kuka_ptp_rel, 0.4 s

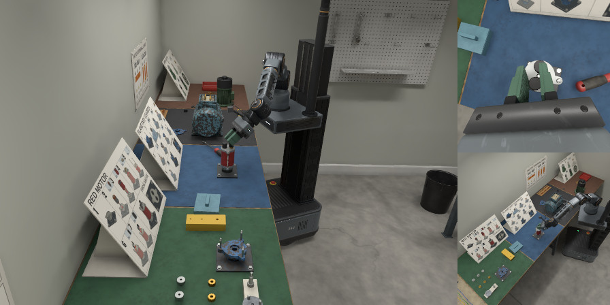R joints -52 54 66 -58 44 -90, 561 456 163, 74 -1 -68, -1 -100 0, 20. Torso joints 506. Base. Camera 1173 1795 840, -37 -81 -45, -92 40 4

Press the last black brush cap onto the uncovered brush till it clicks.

PTP_REL {A1 -0.03, A2 0.97, A3 -0.09, A4 -0.76, A5 -0.43, A6 1.07}
GRIP(0.2)
